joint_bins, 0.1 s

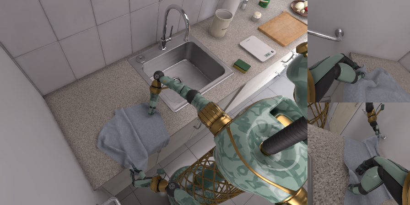R joints -35 34 -106 67 80 101 76, 103 -473 926, 3 2 -100, 81 59 3, 37, tips 13 14 104, 18 64 106, 4 65 105. L joints 60 -18 67 55 -17 22 8, 376 -262 985, -12 -93 -35, -98 4 22, 0, tips 14 -40 102, 19 -46 107, 4 -31 101. Torso joints 830. Camera 453 -81 1867, -35 -39 -85, -80 60 5

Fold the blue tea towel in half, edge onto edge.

128 128 128 128 128 128 128 120 128 128 128 128 128 128 128 128 128 128 128 128 128 128 128 128 0 128 128 128 128 128 128 128 128 128 128
